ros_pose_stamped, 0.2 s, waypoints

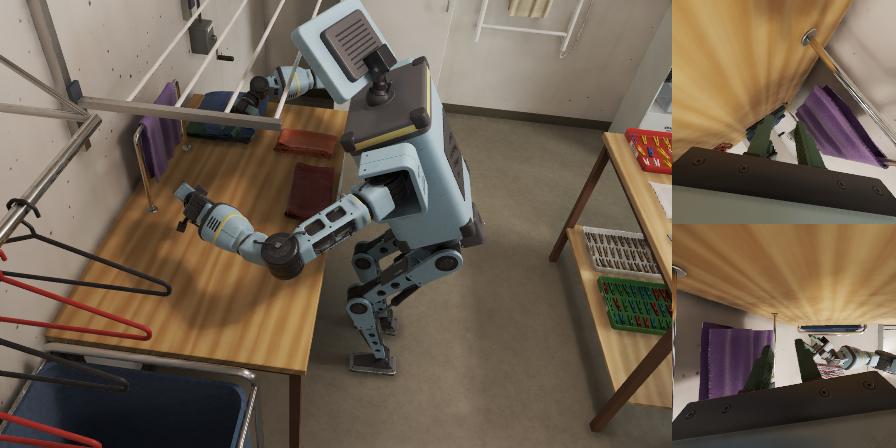R 644 -198 906, 35 85 -40, -93 28 -23, 31. L 676 148 897, 46 -77 -43, 69 1 72, 31. Base. Camera 122 1364 1994, 5 -73 -69, -99 -13 6
right_pose: {position: {x: 0.6445, y: -0.1978, z: 0.9060}, orientation: {x: -0.549, y: 0.631, z: 0.244, w: 0.491}}
right_gripper: {position: 0.0306}
left_pose: {position: {x: 0.6764, y: 0.1484, z: 0.8966}, orientation: {x: 0.703, y: 0.471, z: -0.026, w: 0.533}}
left_gripper: {position: 0.0307}
base: {forward: 0.0000, left: 0.0000, turn_left: 0.000}

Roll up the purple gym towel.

right_pose: {position: {x: 0.6547, y: -0.2072, z: 0.9057}, orientation: {x: -0.509, y: 0.653, z: 0.246, w: 0.503}}
left_pose: {position: {x: 0.6820, y: 0.1498, z: 0.8962}, orientation: {x: 0.649, y: 0.527, z: -0.050, w: 0.546}}
base: {forward: -0.0002, left: -0.0002, turn_left: 0.000}
